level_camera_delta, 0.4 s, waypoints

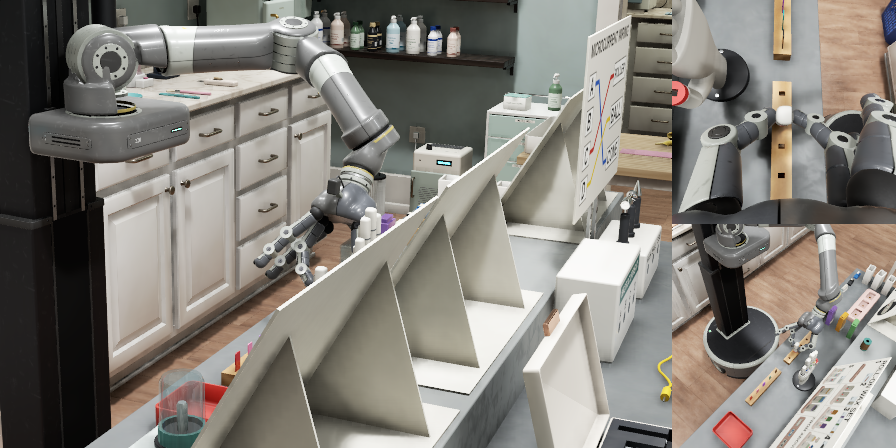R -11 618 1820, -30 79 -53, -91 -6 42, 17, tips 0 -21 175, 30 106 171, 0 19 178, -30 106 170. Camera 1536, 1 27 96, 100 -2 0

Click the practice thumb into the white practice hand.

R502433498501502500486t500515494i500493504m500477490r500492505
